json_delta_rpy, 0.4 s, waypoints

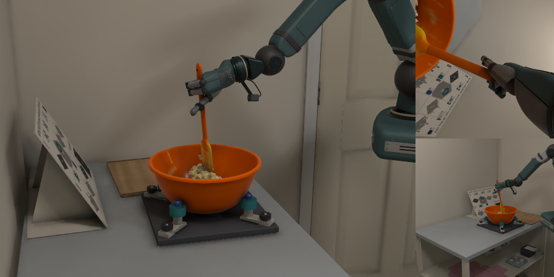R 594 399 334, 96 2 -27, -2 100 0, 0, tips 66 96 78, 23 45 56, 5 45 54. Base. Camera 29 1611 606, 36 -89 -28, -93 -38 0

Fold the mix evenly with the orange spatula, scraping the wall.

{"arm": {"position": {"x": -0.2, "y": 0.1, "z": 0.4}, "rotation": {"roll": 0.0, "pitch": 0.0, "yaw": 0.1}, "thumb": {"thumb_x": -1.4, "thumb_y": -0.3, "thumb_z": 2.0}, "index": {"index_x": 0.8, "index_y": 2.9, "index_z": -0.8}, "middle": {"middle_x": 0.0, "middle_y": 2.9, "middle_z": -1.4}}}
